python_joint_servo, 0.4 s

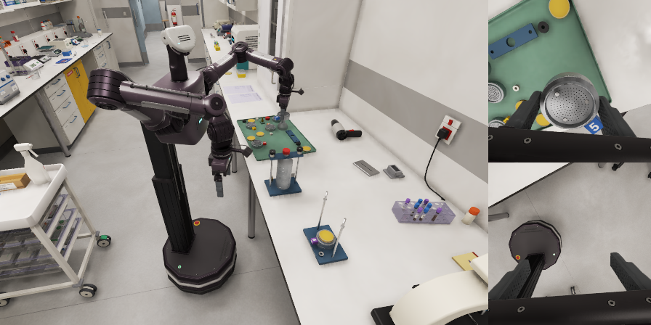R joints 15 134 -9 131 -66 37 130, 324 -378 314, 0 0 -100, 0 -100 0, 110. L joints 125 50 -128 91 -81 21 118, 515 340 251, 0 0 -100, -11 -99 0, 75. Torso joints 859. Base. Camera 507 -1039 901, -13 80 -59, 99 16 -1
right.servo_j([0.266, 2.336, -0.148, 2.287, -1.155, 0.652, 2.264])
right.gripper.move(0.110)
left.servo_j([2.188, 0.880, -2.232, 1.581, -1.407, 0.370, 2.061])
left.gripper.move(0.075)
torso.move(0.859)
base.move(0.000, 0.000, 0.000)

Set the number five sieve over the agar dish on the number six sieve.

right.servo_j([0.264, 2.334, -0.150, 2.289, -1.153, 0.647, 2.266])
left.servo_j([2.278, 0.783, -2.291, 1.550, -1.402, 0.482, 2.297])
left.gripper.move(0.068)
torso.move(0.860)
